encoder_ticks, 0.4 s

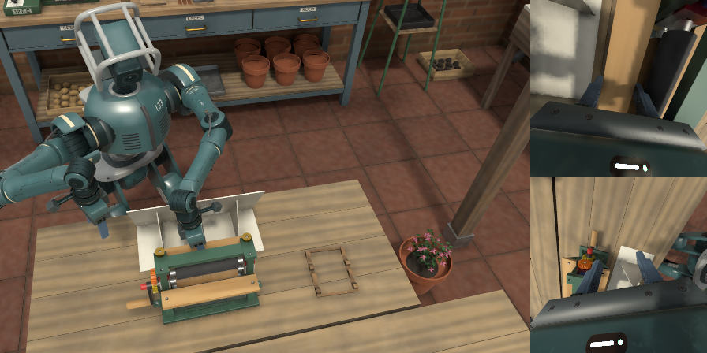R joints 123 67 -92 106 -69 113 134, 380 -331 316, -1 0 -100, -100 1 1, 60. L joints 102 -16 -104 49 -84 86 -56, 537 -102 159, 20 12 -97, 86 -50 11, 53. Torso joints 352. Base. Camera 1230 -590 1372, -47 50 -73, 69 72 5
3442,2806,1000,3255,1267,3334,3577,60,3206,1870,864,2600,1098,3027,1406,53,352,0,0,2048

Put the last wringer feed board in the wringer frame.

3442,2806,1000,3255,1267,3334,3576,60,3195,1871,858,2604,1091,3017,1412,43,352,0,0,2048
